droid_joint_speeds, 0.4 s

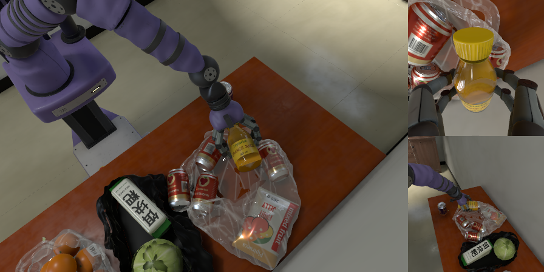R joints -24 49 13 90 -63 26 20, 647 307 859, 51 3 -86, 35 90 24, 62, tips 19 -40 146, 18 38 146, -18 39 146, -18 -41 146. Torso joints 532. Camera 922 28 1629, -42 25 -87, 64 76 -9

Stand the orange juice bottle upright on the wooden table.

[0.01, -0.02, 0.02, 0.00, 0.02, 0.02, -0.02, 0.62, 0.000, 0.000, 0.000, 0.000, 0.002, 0.003, 0.000, 0.000, 0.000, 0.000, 0.000, 0.000, 0.000]
